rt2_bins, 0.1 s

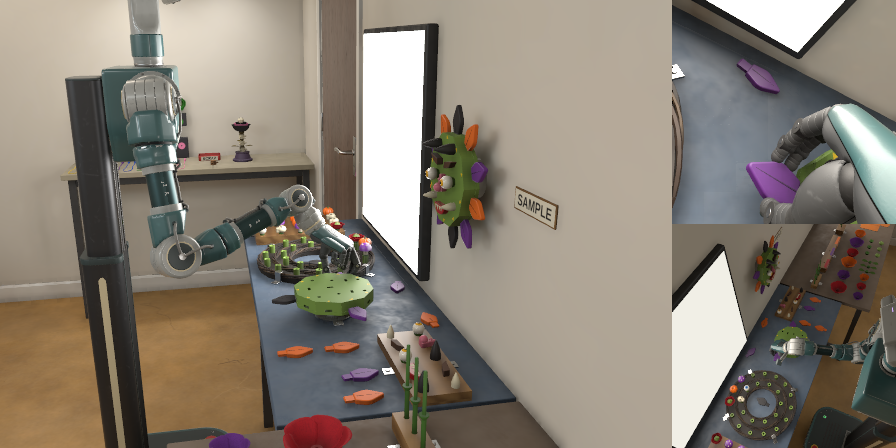R 486 -136 58, 1 1 -100, 95 -30 0, 32, tips 15 24 124, 24 70 125, 7 71 125, -10 42 56, -22 42 51. Base. Camera 217 -1596 626, 17 94 -28, 98 -18 -1

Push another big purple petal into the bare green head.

0 128 128 128 128 128 128 210 128 123 130 129 131 129 128 131 129 128 128 128 128 128 128 128 128 128
